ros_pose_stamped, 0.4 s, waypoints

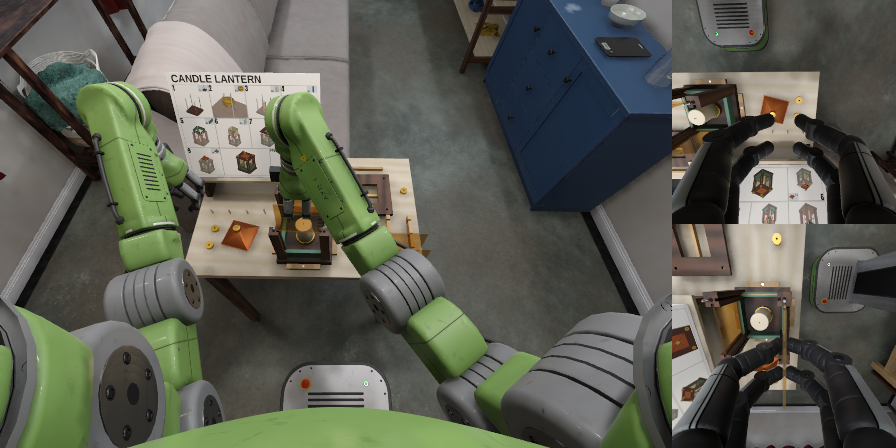R 476 86 1091, -1 9 -100, -100 -1 0, 0, tips 19 -6 146, 18 8 146, -18 7 146, -18 -7 145. L 493 349 1098, 0 0 -100, 5 100 0, 21, tips 18 19 147, 18 -18 146, -18 -19 147, -18 19 147. Base. Camera 101 2 1666, 50 0 -87, 0 -100 0
right_pose: {position: {x: 0.4757, y: 0.0860, z: 1.0906}, orientation: {x: -0.709, y: 0.703, z: 0.032, w: 0.029}}
right_gripper: {position: 0.0000}
right_thumb: {thumb_x: 0.0185, thumb_y: -0.0060, thumb_z: 0.1462}
right_index: {index_x: 0.0184, index_y: 0.0083, index_z: 0.1464}
right_middle: {middle_x: -0.0184, middle_y: 0.0073, middle_z: 0.1457}
right_ring: {ring_x: -0.0184, ring_y: -0.0071, ring_z: 0.1453}
left_pose: {position: {x: 0.4929, y: 0.3487, z: 1.0975}, orientation: {x: -0.026, y: -1.000, z: -0.002, w: 0.000}}
left_gripper: {position: 0.0213}
left_thumb: {thumb_x: 0.0184, thumb_y: 0.0188, thumb_z: 0.1468}
left_index: {index_x: 0.0184, index_y: -0.0185, index_z: 0.1461}
left_middle: {middle_x: -0.0184, middle_y: -0.0194, middle_z: 0.1470}
left_ring: {ring_x: -0.0184, ring_y: 0.0187, ring_z: 0.1466}
base: {forward: 0.0000, left: 0.0000, turn_left: 0.000}

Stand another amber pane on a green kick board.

right_pose: {position: {x: 0.4756, y: 0.0913, z: 1.0814}, orientation: {x: -0.710, y: 0.704, z: 0.015, w: 0.015}}
right_thumb: {thumb_x: 0.0186, thumb_y: 0.0089, thumb_z: 0.1386}
right_index: {index_x: 0.0184, index_y: -0.0133, index_z: 0.1352}
right_middle: {middle_x: -0.0184, middle_y: -0.0111, middle_z: 0.1364}
right_ring: {ring_x: -0.0184, ring_y: 0.0110, ring_z: 0.1359}
left_pose: {position: {x: 0.4927, y: 0.3486, z: 1.0975}, orientation: {x: -0.026, y: -1.000, z: -0.003, w: 0.000}}
left_thumb: {thumb_x: 0.0184, thumb_y: 0.0191, thumb_z: 0.1460}
left_index: {index_x: 0.0184, index_y: -0.0184, index_z: 0.1462}
left_middle: {middle_x: -0.0184, middle_y: -0.0193, middle_z: 0.1470}
left_ring: {ring_x: -0.0184, ring_y: 0.0189, ring_z: 0.1472}
base: {forward: 0.0000, left: 0.0001, turn_left: 0.000}
